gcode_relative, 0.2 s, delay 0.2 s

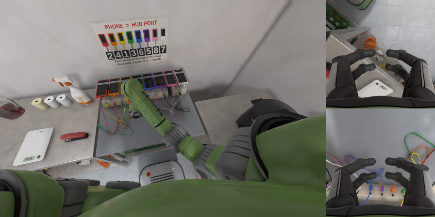R 469 52 106, 0 1 -100, -18 98 0, 19, tips 18 -17 131, 18 17 130, -18 18 130, -18 -17 130. L 176 549 107, 0 1 -100, -71 71 1, 21, tips 18 18 131, 18 -18 130, -18 -19 130, -18 19 131. Base. Camera 100 -24 738, 52 -10 -85, -21 -98 -1

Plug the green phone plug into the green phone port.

T1 G91 G1 X0.1 Y2.7 Z-0.3 A-0.2 B0.0 C0.0 S18.3
T2 G91 G1 X0.1 Y2.8 Z-1.7 A-0.2 B0.0 C0.0 S20.4
M100 (base) -1.9 44.1 0.0
